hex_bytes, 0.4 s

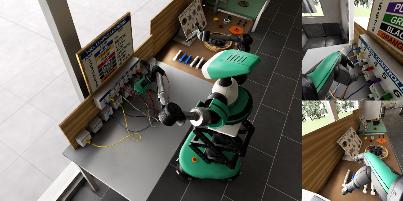R 309 1090 1470, -60 71 36, 52 0 85, 96, tips 15 -12 123, 21 106 124, 4 106 125, -13 107 122, -28 104 102. L -125 1105 942, -52 79 32, 53 0 85, 10, tips 15 -29 124, 16 -65 126, 6 -43 74, -10 -40 66, -21 -39 60. Base. Camera 1353, 0 79 61, 100 0 0

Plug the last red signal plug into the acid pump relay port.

800800800800800800000800800800800800800800800800800800800800800800655B5A71E71481C951FF88027CB80080E84E802800800800800800800800800800800800800
